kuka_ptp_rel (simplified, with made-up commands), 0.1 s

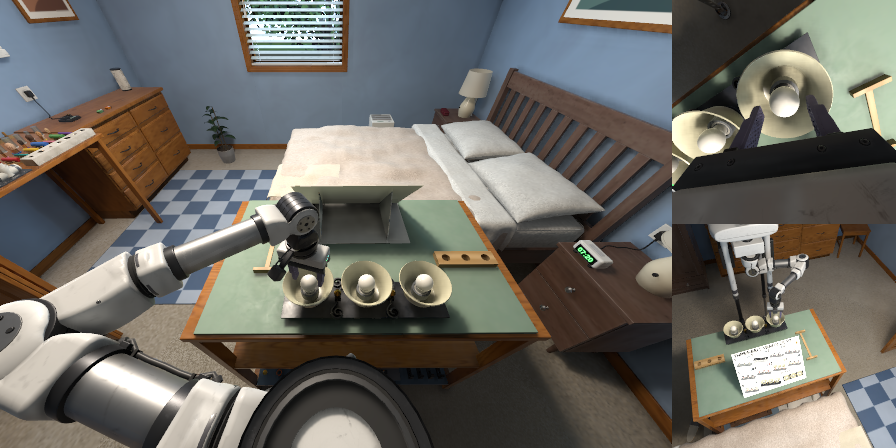R joints -81 95 87 136 84 88 142, 564 72 150, 0 0 -100, 30 95 0, 60. Torso joints 664. Base. Head 0 45. Camera 252 0 658, 71 0 -71, 0 -100 0

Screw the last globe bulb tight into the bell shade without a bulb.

PTP_REL {A1 -0.01, A2 1.06, A3 -2.99, A4 -0.67, A5 -2.85, A6 1.44, A7 0.22}
